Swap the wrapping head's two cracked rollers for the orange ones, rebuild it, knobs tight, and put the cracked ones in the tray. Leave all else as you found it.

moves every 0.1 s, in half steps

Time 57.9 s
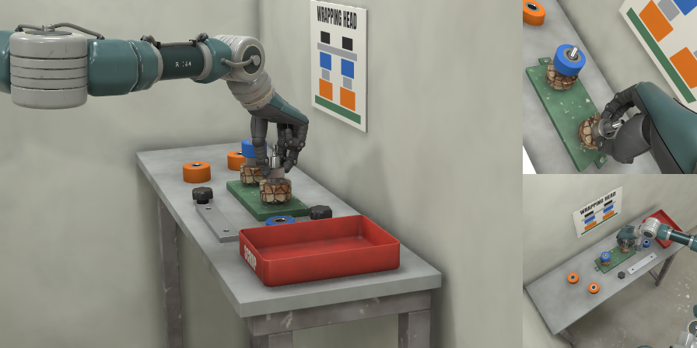C515 R503592605500600500567500574025t516524624i523564625m506564625r491540559l479540554e430539528

R499410496500510500500r499501498l500501498
R510410486500516500500
R522420472500518500500
R538456454500520500500r500501499l500501499
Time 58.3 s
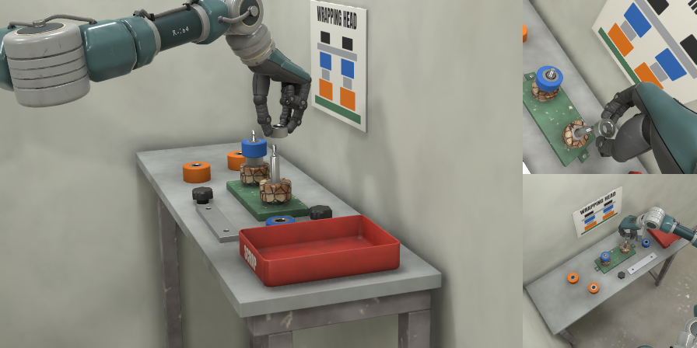C515 R506574602500600500574500567025t515524624i524564625m507564625r490541557l479541552e430538528

R548502442500522500500
R551542437498524501500
R547562438497524499500r500501499
R543572444499522498500
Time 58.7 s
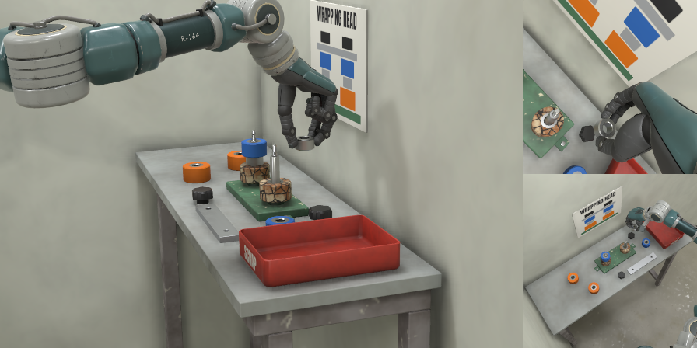C515 R517580589499600500585500553025t515524624i524564625m507564625r490542557l478541551e430538527

R538578450499522498500e503504501
R534584455499524498500e506506506
R530588463499524498500e511510509
R520584472499520498500
